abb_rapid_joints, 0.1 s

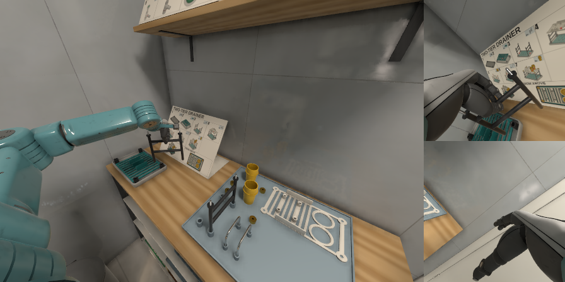R joints 41 75 -8 130 52 -75 39, 522 -375 232, 32 -10 -94, 95 2 32, 96, tips 15 -12 123, 24 105 124, 6 106 125. L joints 118 84 -99 107 47 -75 71, 540 539 199, 17 14 -98, -72 -66 -22, 7, tips 15 -35 124, 24 -56 126, 6 -57 125. Torso joints 210. Base. Head 34 29. Camera 186 50 509, 73 48 -49, 55 -83 0
T_ROB_R: MoveAbsJ [40.5,74.8,-8.1,129.7,51.6,-75.3,38.8], vmax, fine, tool0;
T_ROB_R: g_MoveTo 96.0;
T_ROB_R: Set_thumb [15.1,-12.0,123.1];
T_ROB_R: Set_index [24.0,105.4,124.4];
T_ROB_R: Set_middle [6.1,106.3,125.3];
T_ROB_L: MoveAbsJ [118.0,83.8,-99.4,107.4,47.4,-75.5,70.6], vmax, fine, tool0;
T_ROB_L: g_MoveTo 6.6;
T_ROB_L: Set_thumb [14.9,-35.2,124.2];
T_ROB_L: Set_index [24.0,-56.5,125.7];
T_ROB_L: Set_middle [6.1,-57.2,124.9];
Set_torso [210.1];
Set_base [0.0,0.0,0.0];
Set_head [33.7,29.3];

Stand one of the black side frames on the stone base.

T_ROB_R: Set_thumb [15.0,-12.0,123.1];
T_ROB_R: Set_index [23.2,105.7,124.2];
T_ROB_R: Set_middle [6.2,106.3,125.3];
T_ROB_L: MoveAbsJ [116.8,83.7,-98.4,107.2,43.5,-90.4,83.7], vmax, fine, tool0;
T_ROB_L: g_MoveTo 0.0;
T_ROB_L: Set_thumb [17.1,-53.7,118.0];
T_ROB_L: Set_index [22.2,-45.7,121.7];
T_ROB_L: Set_middle [5.7,-50.0,121.4];
Set_base [0.0,0.2,0.0];
